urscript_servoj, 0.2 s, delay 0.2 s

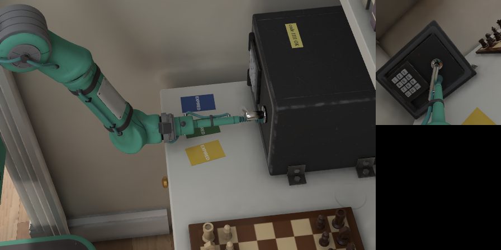R joints 79 17 71 72 34 -82 -130, 146 -729 895, 2 -100 -1, -86 -1 -51, 40. Torso joints 532. Camera -790 -515 2021, 64 -3 -77, -10 -99 -5
servoj([1.3770, 0.2940, 1.2346, 1.2520, 0.6007, -1.4339, -2.2672])
rq_move(0)
set_torso([0.532])

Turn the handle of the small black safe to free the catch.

servoj([1.3303, 0.2147, 1.1969, 1.3077, 0.6492, -1.3738, -2.3339])
set_torso([0.533])
